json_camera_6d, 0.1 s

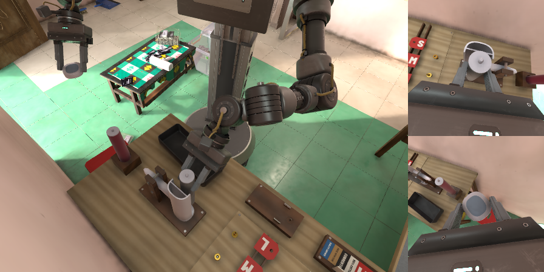R -403 -210 712, -7 98 20, -100 -8 3, 61. L -39 116 605, -49 84 26, -75 -55 37, 37. Base. Camera 736, 2 -59 -81
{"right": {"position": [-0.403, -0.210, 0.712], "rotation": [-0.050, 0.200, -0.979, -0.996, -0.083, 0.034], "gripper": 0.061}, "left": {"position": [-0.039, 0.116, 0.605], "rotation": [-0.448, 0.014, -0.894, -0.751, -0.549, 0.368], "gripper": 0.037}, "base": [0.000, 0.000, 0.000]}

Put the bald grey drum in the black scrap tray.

{"right": {"position": [-0.403, -0.210, 0.712], "rotation": [-0.050, 0.199, -0.979, -0.996, -0.083, 0.034], "gripper": 0.050}, "left": {"position": [-0.034, 0.096, 0.605], "rotation": [-0.413, 0.133, -0.901, -0.791, -0.542, 0.283], "gripper": 0.027}, "base": [0.000, 0.000, 0.000]}
